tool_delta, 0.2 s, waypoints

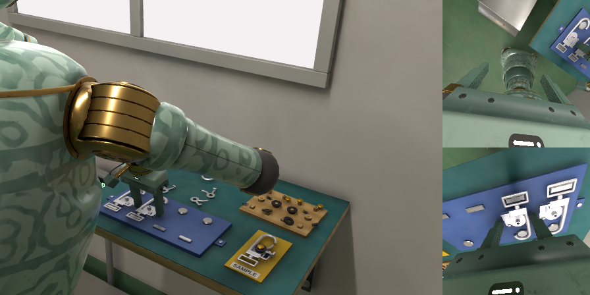R -146 601 915, 9 98 16, -86 0 51, 59. L -416 430 900, 0 100 0, 98 0 -20, 110. Camera 629, 2 42 91, 100 -6 0

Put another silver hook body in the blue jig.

R496500489500500500500 L500500500
